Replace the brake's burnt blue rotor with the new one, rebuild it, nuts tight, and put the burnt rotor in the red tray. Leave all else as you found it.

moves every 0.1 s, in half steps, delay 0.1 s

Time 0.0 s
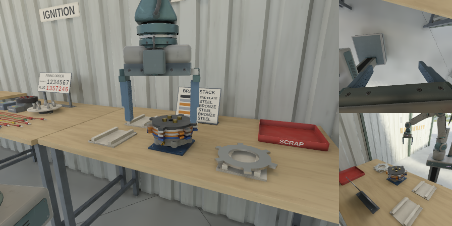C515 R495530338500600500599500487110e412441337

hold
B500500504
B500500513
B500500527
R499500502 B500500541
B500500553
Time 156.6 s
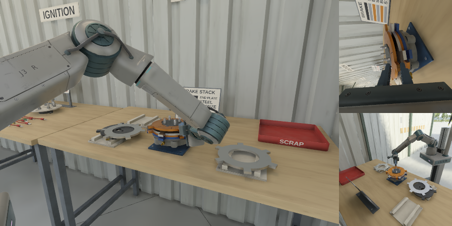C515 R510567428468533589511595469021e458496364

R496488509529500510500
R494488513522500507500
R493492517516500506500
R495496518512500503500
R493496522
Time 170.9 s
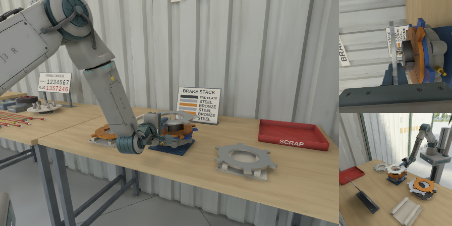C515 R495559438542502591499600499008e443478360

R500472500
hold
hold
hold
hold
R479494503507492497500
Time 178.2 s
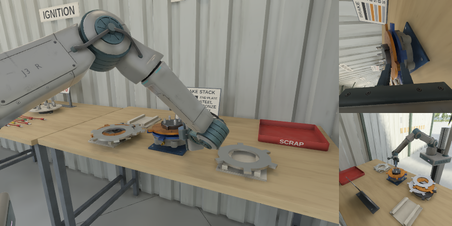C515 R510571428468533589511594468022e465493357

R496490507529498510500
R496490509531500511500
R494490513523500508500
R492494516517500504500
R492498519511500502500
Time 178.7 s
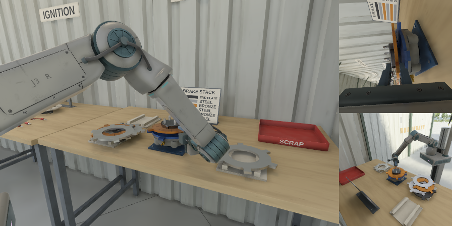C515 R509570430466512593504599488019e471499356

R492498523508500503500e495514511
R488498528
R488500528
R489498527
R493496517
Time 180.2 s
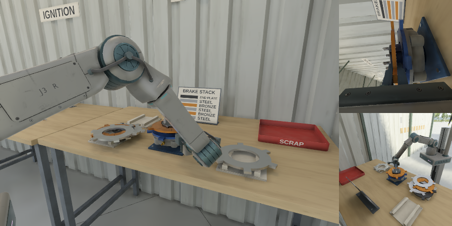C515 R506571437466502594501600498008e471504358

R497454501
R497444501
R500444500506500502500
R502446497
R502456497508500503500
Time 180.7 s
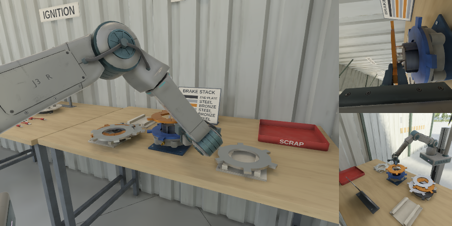C515 R506559438466502594501600498008e469496356

R499474497
hold
R498494499
R498492499508500503500
R496492499509502504500
R482494502511508502500e484490506
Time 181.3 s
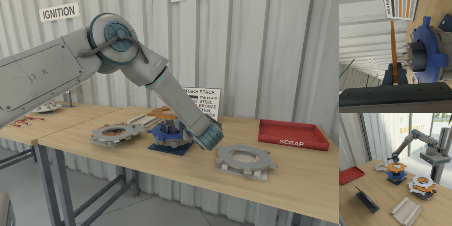C515 R506556437466501594500600499008e469494355

R459494507509516501500
R425492512508526503500
R402490514508534503500
R385492514506540502500e412436513
R380494513506542502500e404448517
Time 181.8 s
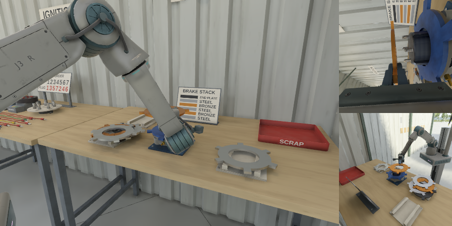C515 R493557439487499599500600501008e458484357

R378496512506544502500e401460518
R380494511506544502500e401472518
R380492511507544500500e402482521
R380494511508544498500e401496525
R381494509508542498500e400506524
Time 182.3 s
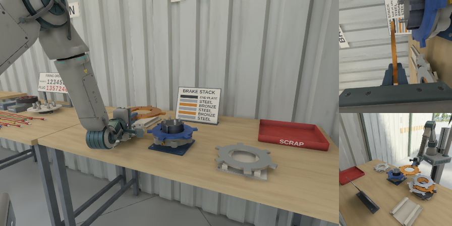C515 R458557442535500593499600500008e424473362

R379494508508544498500
R378492510508544498500
R379494508507544497500
R387502506507540497500
R400512505505534496500
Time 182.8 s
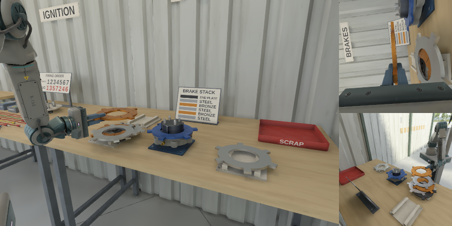C515 R426558443572501569498600500008e400480367

R433528503505522496500
R467540502505510496500
R492556502504504498500
R502564501501502498500
R500554500500500500500
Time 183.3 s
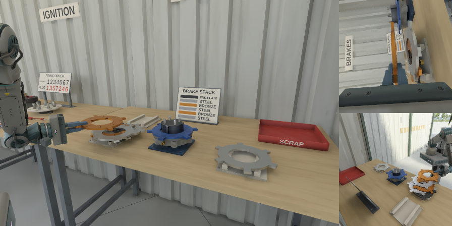C515 R413571444582504557496600500008e393495374

R501532498503498499500
R499512497
R498504499502500497500
hold
hold
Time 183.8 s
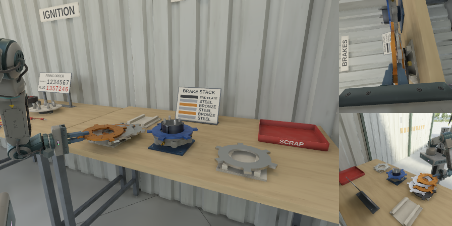C515 R413578444582504557496600500008e392499376

R501502498497500498510
R501502498497500498514
R501500498499500497500
R501500498501500498505
hold
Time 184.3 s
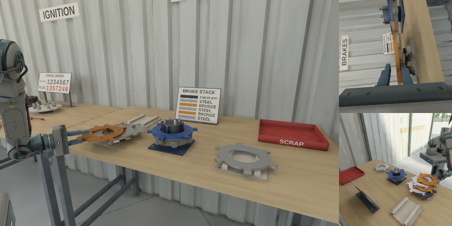C515 R413578444582503557498600498023e392499376

R500500500500500500507
hold
R495500497
R475500481
R451500465
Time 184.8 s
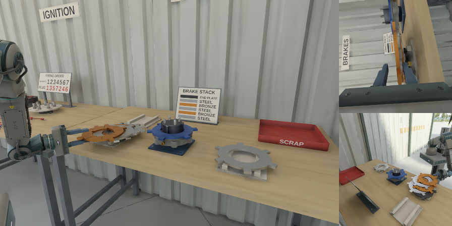C515 R412578443582502557498600499034e390500376

R433500453
R430496450
R443476459494500508500
R467454473488498518500
R520452485489494517500
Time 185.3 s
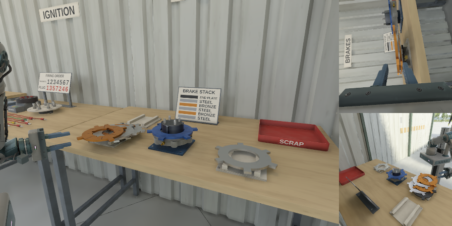C515 R396575432581507558494600496034e385492371

R569460491493490510490
R601466493493486507500
R614466492493482507500
R620470489492480509500
R620480489492480509500
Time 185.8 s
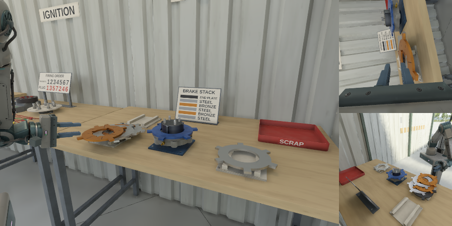C515 R418564430572519566486598487024e405472362

R620488489493482507500
R620496489493482507500
R622506490490480508500
R623514489490480508500
R620524489491480506500
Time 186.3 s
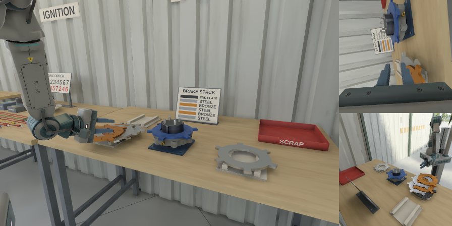C515 R451563427558530576482595476024e426463351

R616532489491480506500
R615540490491480506500
R612544488491482506500
R593540490492484504500
R570532492493488503500
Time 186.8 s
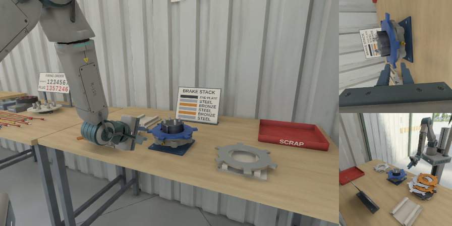C515 R479572425544539581481592466024e445467348

R537518496496492502500
R511506498
hold
hold
R506498513
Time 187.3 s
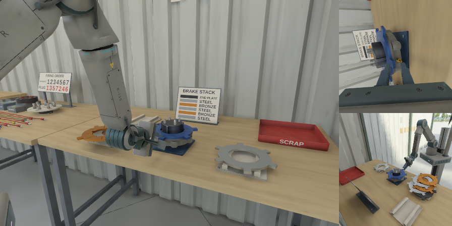C515 R488577423538542582482591462024e454470346

R510498524
R510500524
R508498517
R503494509
R502492504e491496503
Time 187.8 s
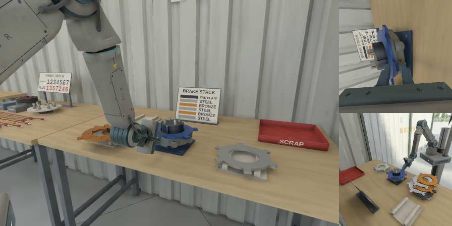C515 R490577428538542582482591462024e454471347

R503490502501500498500
R503488502505500496496
R503482502513502494500
R502480504517502492500
R504486505514500493500
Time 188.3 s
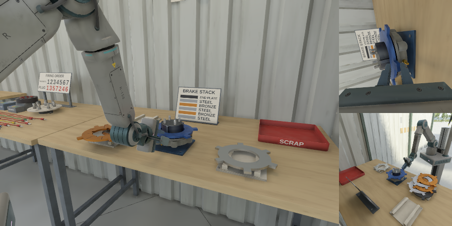C515 R491574428539537584484593466022e454471348

R501490506
hold
hold
hold
hold
R504492508514500493496
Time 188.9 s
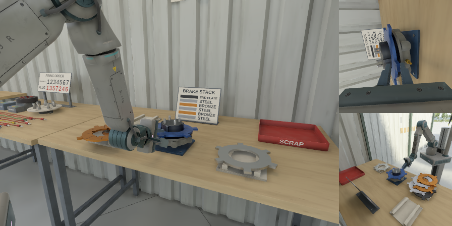C515 R491574429540533585486594470022e454472348

R505490511529500486500
R507490514531500487500
R507490514524500490500
R507490514514500493500
R508494517511500495500
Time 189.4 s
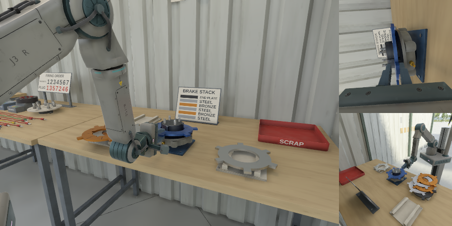C515 R492573431542515590494599487019e458480353

R510496524
R511500527504500498500
R512496529
R512496525
R510496517
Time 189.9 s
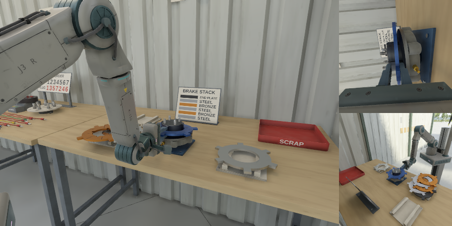C515 R494573437542509590496600491019e460484355

R506496509501500498481
R502496504
R501490503503500499500
R501490503
hold
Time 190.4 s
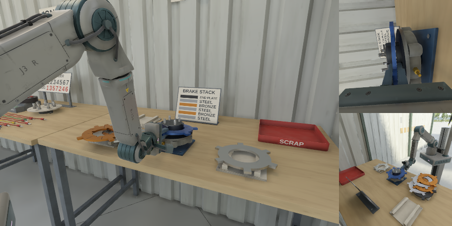C515 R495573438542511590495599490008e460484355

R501492503511500495500
R501492503517500492500
R501484503521500490500
R502474501518500491500
R500458500514500493500
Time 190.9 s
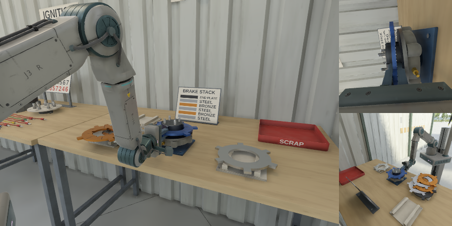C515 R495573438542504591498600497008e461488357

R500444500
R500436500508500496500e483464486
R500430500
R499438502
R500450500507500497500
